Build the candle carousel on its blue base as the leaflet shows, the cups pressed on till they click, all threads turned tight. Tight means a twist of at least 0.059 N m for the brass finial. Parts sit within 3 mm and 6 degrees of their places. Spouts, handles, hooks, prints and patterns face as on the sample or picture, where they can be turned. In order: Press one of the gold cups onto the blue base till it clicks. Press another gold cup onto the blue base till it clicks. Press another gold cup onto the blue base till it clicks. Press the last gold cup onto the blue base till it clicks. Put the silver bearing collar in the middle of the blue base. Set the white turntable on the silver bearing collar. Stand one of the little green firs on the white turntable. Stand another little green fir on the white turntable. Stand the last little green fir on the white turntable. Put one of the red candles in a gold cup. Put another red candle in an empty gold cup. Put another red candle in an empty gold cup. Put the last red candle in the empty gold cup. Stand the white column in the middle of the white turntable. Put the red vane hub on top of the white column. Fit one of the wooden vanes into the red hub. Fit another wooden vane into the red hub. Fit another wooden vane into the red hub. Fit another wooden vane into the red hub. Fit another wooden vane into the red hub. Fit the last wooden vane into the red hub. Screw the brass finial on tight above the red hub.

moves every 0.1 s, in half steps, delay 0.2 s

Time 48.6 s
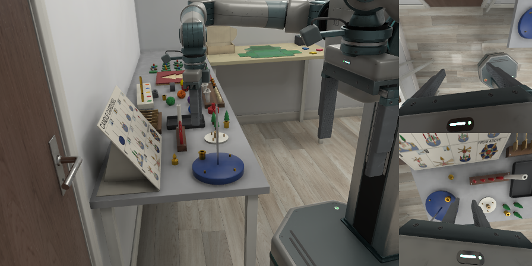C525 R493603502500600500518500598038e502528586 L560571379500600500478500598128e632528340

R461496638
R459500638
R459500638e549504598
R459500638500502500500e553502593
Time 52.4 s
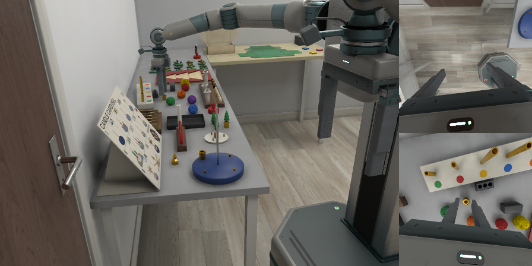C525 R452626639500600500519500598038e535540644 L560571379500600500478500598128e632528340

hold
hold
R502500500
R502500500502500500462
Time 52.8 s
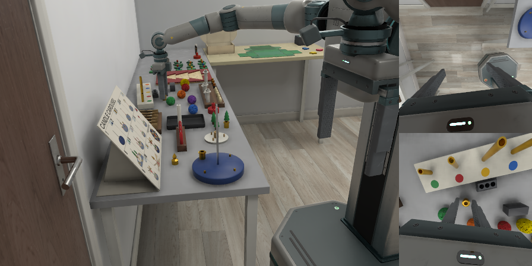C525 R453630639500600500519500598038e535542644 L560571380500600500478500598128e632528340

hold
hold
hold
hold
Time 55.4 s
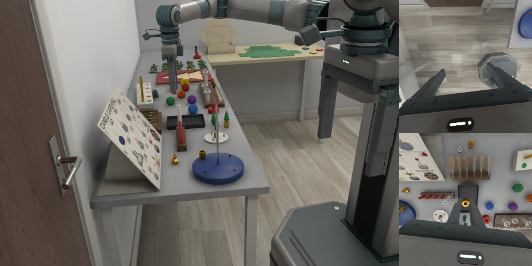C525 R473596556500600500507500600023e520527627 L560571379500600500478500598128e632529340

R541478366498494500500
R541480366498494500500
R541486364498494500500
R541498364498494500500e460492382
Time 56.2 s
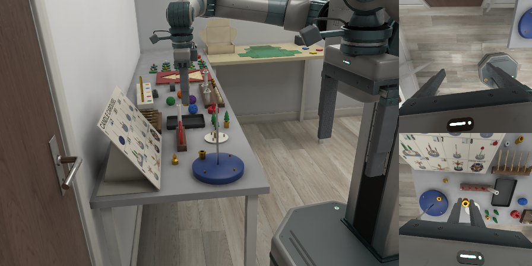C525 R486591509500600500501500600023e505521592 L560571379500600500478500598128e632528340

R534560378498494500500
R534568382498494500500
R532572384498494500500
R533572390
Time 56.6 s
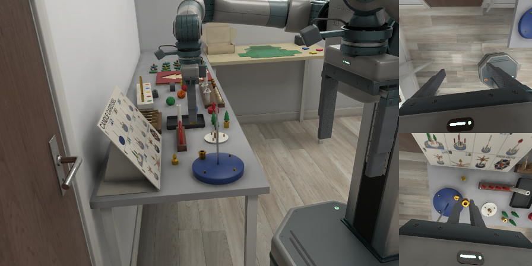C525 R492599487500600500498500600023e501525571 L560571379500600500478500598128e632528340

R529568396498496502500
R524558419498496502500
R517544441
R510530467
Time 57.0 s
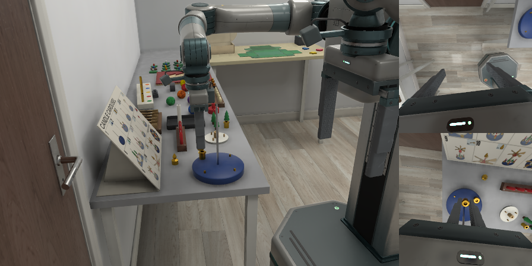C525 R497612467501600500495500600023e501533552 L560571379500600500478500598128e632528340

R505520486
R502512496
R502508500
R502504502
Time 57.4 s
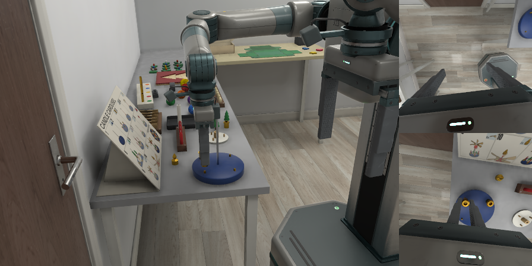C525 R499619459500600500493500600023e502538544 L560571379500600500478500598128e631528340

R502502502
hold
hold
hold
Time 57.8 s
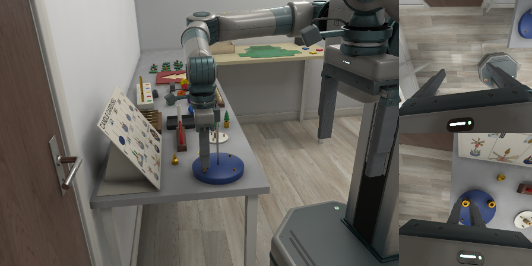C525 R499620459500600499493501600023e502539543 L560571379500600500478500598128e632528340

hold
R502498504
hold
R500498506
R500498504
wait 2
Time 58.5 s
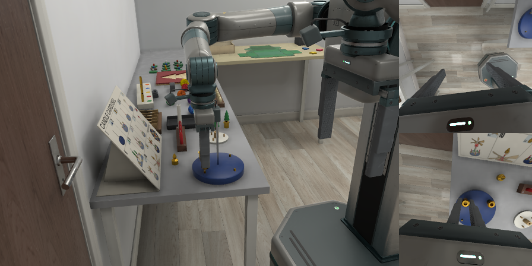C525 R499620459500600499493501600023e502539544 L560571379500600500478500598128e632528340

R500502500
R498506500502498498500
R498510500
R500512500
R502512502
R502512502
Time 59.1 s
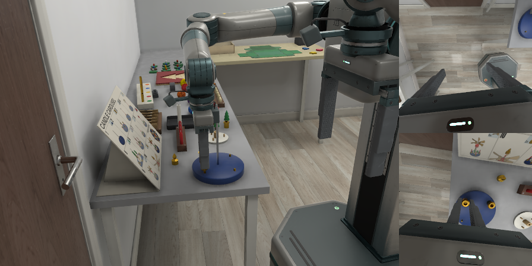C525 R498621459501600500493500600023e502539543 L560571379500600500478500598128e632528340

R502508502
hold
hold
hold
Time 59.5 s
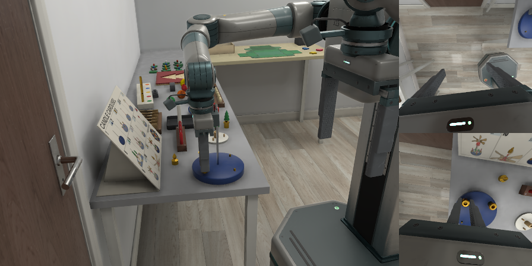C525 R499623459501600500493500600023e502541543 L561571379500600500478500598128e632528340

R502508502
R502520502
R502528502
R500538502
R500538504
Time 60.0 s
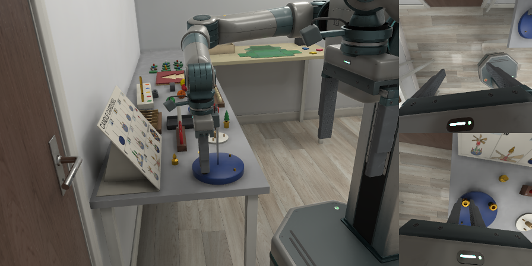C525 R499624459501600500493500600023e502541543 L561571379500600500478500598128e632528340

hold
hold
hold
L500498502
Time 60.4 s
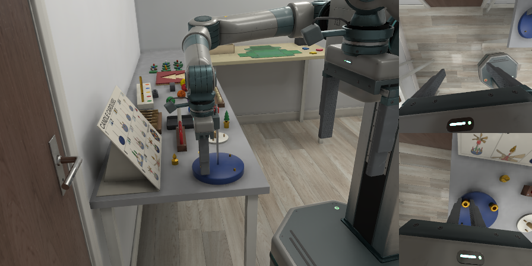C525 R499625459500600500493500600024e502542542 L561571379500600500478500598128e631528340

hold
R502518504
R502502502e502496496
R502494502e500490496 Le500498500
hold
R502492502
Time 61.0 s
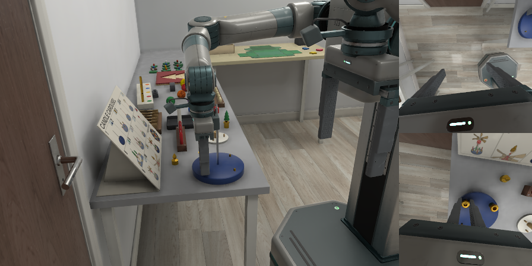C525 R498626459501600500493500600023e502542542 L561571379500600500478500598128e631528340

hold
hold
hold
R502494502500500500512
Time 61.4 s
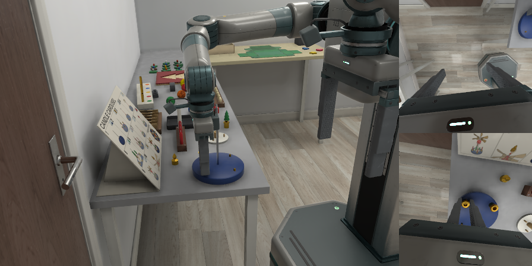C525 R499626459501600500493500600023e502541542 L560571379500600500478500598128e632528340

hold
hold
hold
hold
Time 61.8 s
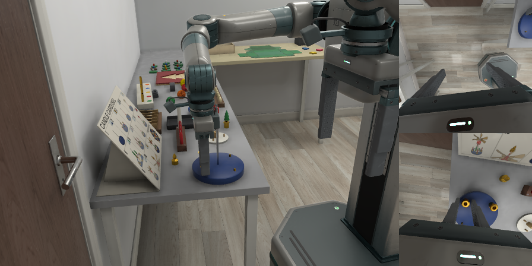C525 R499625459501600500493500600035e502541543 L561571379500600500478500598128e632528340

hold
hold
R502478502
R500458506
R497434524500500502500
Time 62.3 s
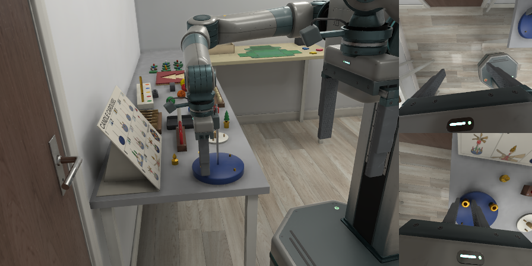C525 R499625459501600500493500600035e502541542 L561571379500600500478500598128e632528340

R492424548500500504500
R484418575500500506500
R475418591498500506503
R463428604498500506500
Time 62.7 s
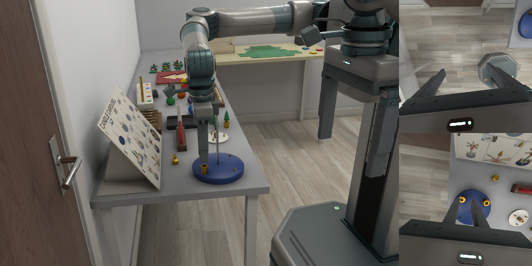C525 R498615463499600500493500600035e501535546 L561571379500600500478500598128e632528340

R451442611500500506500
R442464615500500508500
R434482615
R430496616500500506500e509496600
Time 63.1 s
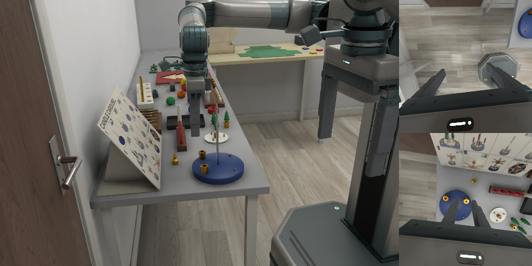C525 R491603481495600499493500600038e500527563 L561571379500600500478500598128e632528340

R426502616500500506500e513498595
R424506616500500508500
R424508614500502508500
R424508614500502508500
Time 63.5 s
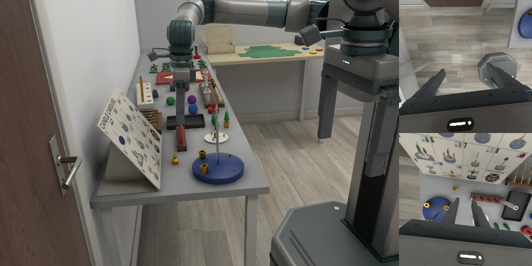C525 R479602500491600499493500600038e502526582 L560571379500600500478500598128e632528340

R424508614500500508500
R424508614500500508500
R424508614
R426508614500500506500
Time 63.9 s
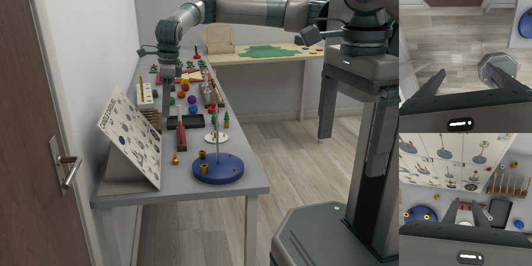C525 R466604519487599499493500600038e505527597 L560571379500600500478500598128e632528340

R424508614500500508500e525508559
R424508614500500508500e523508551
R421510612500500508500e520510543
R417520602498500508500e513516529
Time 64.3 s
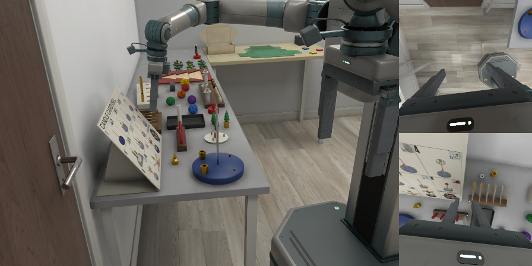C525 R452606539484599499493500600038e510530609 L560571379500600500478500598128e632528340

R410534591498500508500e505526512
R403548567500500508500
R402560545500500508500
R413560524500500508500
